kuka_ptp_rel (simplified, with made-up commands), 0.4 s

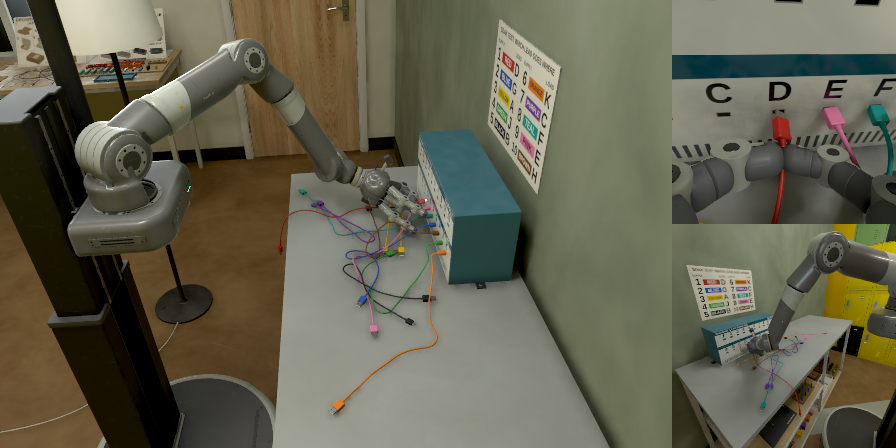R joints -50 71 -16 86 83 -47 82, 753 312 59, 88 -17 -44, -17 -98 4, 0, tips 0 -12 159, 30 95 176, 0 7 161, -30 96 176. Torso joints 890. Base. Camera 510 -1015 893, 0 83 -55, 100 -4 -5

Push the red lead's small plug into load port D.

PTP_REL {A1 0.02, A2 0.02, A3 0.02, A4 -0.06, A5 0.04, A6 0.01, A7 -0.08}
SET_thumb({thumb_x 0.0, thumb_y -4.2, thumb_z 2.9})
SET_index({index_x 0.0, index_y -2.9, index_z 1.0})
SET_middle({middle_x 0.0, middle_y 5.4, middle_z 4.7})
SET_ring({ring_x 0.0, ring_y -2.3, ring_z 0.6})
